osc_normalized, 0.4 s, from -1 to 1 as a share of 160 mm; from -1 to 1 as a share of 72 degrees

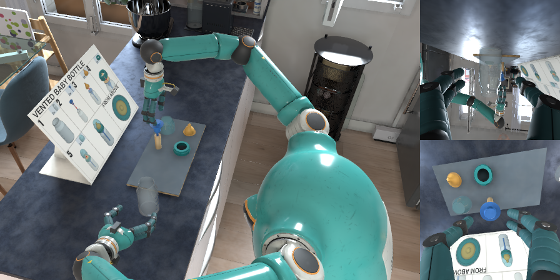R 558 -204 166, 1 0 -100, 0 100 0, 59, tips 0 -39 145, 12 38 146, -12 38 146. L 477 131 78, -1 -94 -34, 100 -1 0, 90, tips 0 54 146, 12 -53 147, -12 -53 147. Base. Camera 106 693 995, 20 -70 -69, -95 -32 4

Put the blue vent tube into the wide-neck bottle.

[-0.006, -0.002, -0.071, 0.000, 0.000, 0.000, 0.05, 0.000, 0.000, 0.000, 0.000, 0.000, 0.000, 0.000, 0.000, 0.000, 0.000, -0.002, -0.001, 0.000, 0.000, 0.000, -0.43, 0.000, 0.000, 0.000, 0.000, 0.000, 0.000, 0.000, 0.000, 0.000, 0.000, 0.000, 0.000]
